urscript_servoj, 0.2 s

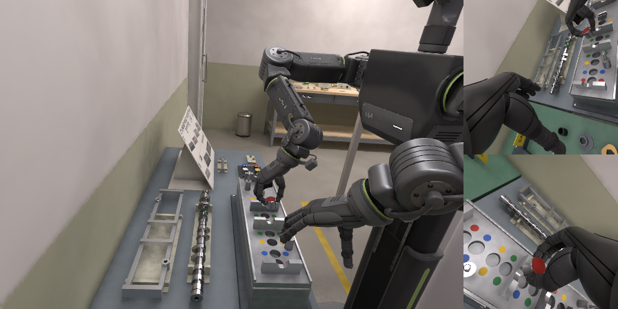R joints 93 8 -119 107 57 -73 118, 430 33 1058, -18 1 -98, 97 -13 -18, 23, tips 13 21 104, 20 56 105, 6 56 105, -8 35 50, -18 34 46. L joints 106 83 -118 114 102 -43 -25, 452 315 1151, 0 0 -100, -67 74 0, 81, tips 13 10 103, 18 -89 104, 3 -90 105, -11 -90 102, -24 -88 86. Torso joints 929. Base. Camera 679 625 1454, -19 -90 -40, -98 18 8
servoj([1.6224, 0.1397, -2.0803, 1.8690, 1.0022, -1.2654, 2.0571]) # right
rq_move(183) # right
set_thumb([0.013, 0.021, 0.104]) # right
set_index([0.020, 0.056, 0.105]) # right
set_middle([0.006, 0.056, 0.105]) # right
set_ring([-0.008, 0.035, 0.050]) # right
set_little([-0.018, 0.034, 0.046]) # right
servoj([1.8481, 1.4503, -2.0656, 1.9860, 1.7719, -0.7488, -0.4407]) # left
rq_move(0) # left
set_thumb([0.013, 0.010, 0.103]) # left
set_index([0.018, -0.089, 0.104]) # left
set_middle([0.003, -0.090, 0.105]) # left
set_ring([-0.011, -0.090, 0.102]) # left
set_little([-0.024, -0.088, 0.086]) # left
set_torso([0.929])
set_base([0.000, 0.000, 0.0000])

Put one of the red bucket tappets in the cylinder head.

servoj([1.5653, -0.0620, -1.9978, 1.5971, 1.1141, -1.2675, 1.9476]) # right
rq_move(230) # right
set_thumb([0.013, 0.028, 0.103]) # right
set_index([0.020, 0.054, 0.104]) # right
set_middle([0.005, 0.052, 0.104]) # right
set_ring([-0.008, 0.035, 0.051]) # right
servoj([1.8525, 1.4501, -2.0637, 1.9873, 1.7737, -0.7538, -0.4381]) # left
set_torso([0.927])
set_base([0.000, 0.000, 0.0003])
